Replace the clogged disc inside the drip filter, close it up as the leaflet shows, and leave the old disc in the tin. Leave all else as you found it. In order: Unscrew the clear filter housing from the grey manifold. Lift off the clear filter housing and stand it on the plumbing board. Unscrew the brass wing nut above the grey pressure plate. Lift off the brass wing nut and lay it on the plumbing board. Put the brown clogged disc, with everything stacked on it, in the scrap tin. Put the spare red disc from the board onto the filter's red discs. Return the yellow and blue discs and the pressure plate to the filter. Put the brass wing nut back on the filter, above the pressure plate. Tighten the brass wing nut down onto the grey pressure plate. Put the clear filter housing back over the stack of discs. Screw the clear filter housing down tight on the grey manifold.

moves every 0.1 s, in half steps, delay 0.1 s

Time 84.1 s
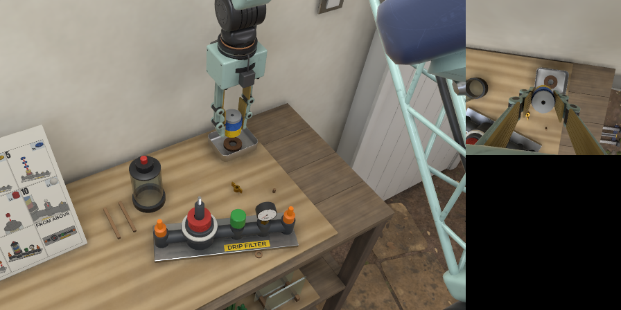C546 R512705473500600502586499551052e543526413

R471442386
R472448382
R470454381
R468460377
R468464377
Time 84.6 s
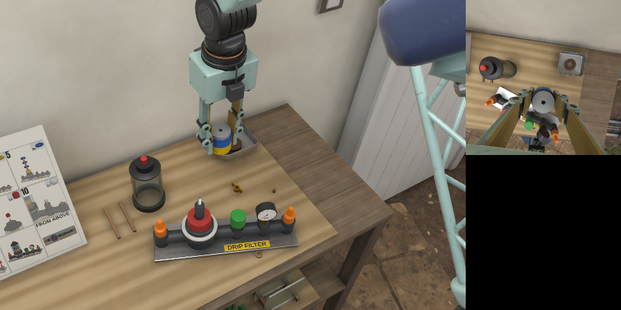C546 R504690441500600503586499551052e541508388

R472470382
R474476390
R476484405
R479488419
R484496438
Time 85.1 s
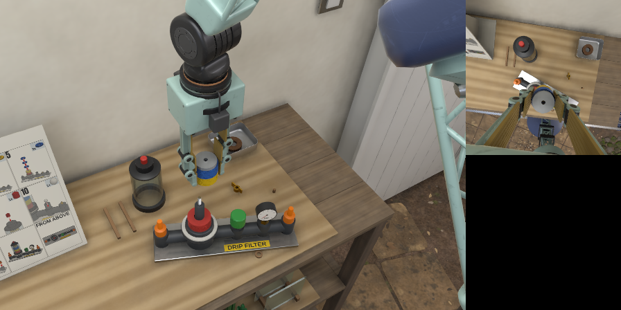C546 R496683412500600503586498551052e539498368

R491504454
R494514475
R496518491
R498514499
hold
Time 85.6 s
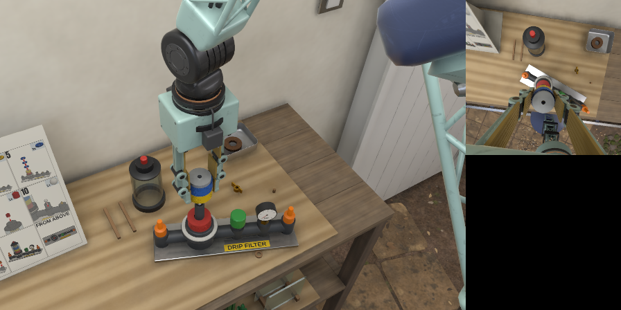C546 R494685404500600500586500551052e537497364

hold
hold
R499508502
R499516502500498500500
R499528502500494500500
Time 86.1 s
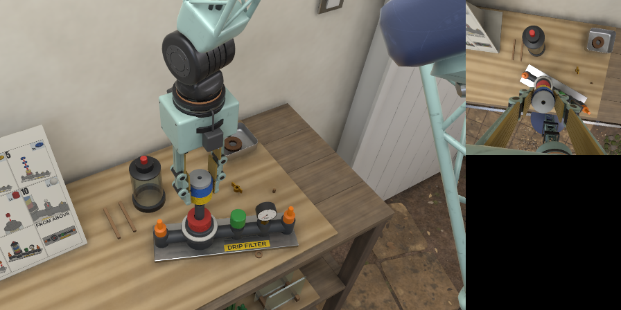C546 R494687404500600500586500551052e536498365

R500536500500486500500
R500532500502462501500
R500520500500438500500
R501512498500428500500
R500512500500428500500
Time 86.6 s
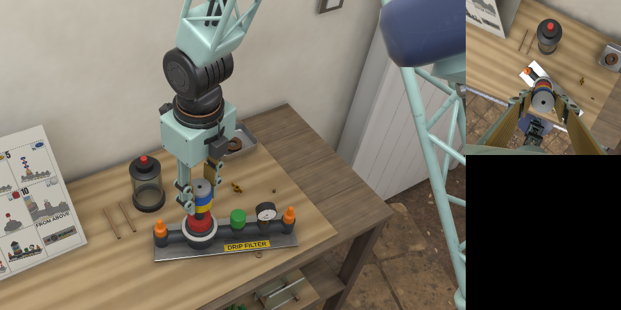C546 R494694404500600500563500578052e531502369

R498510499500428500500
R500506500500428500500
R500510500500428500500
R500514500500428500500
R500520500502428501500
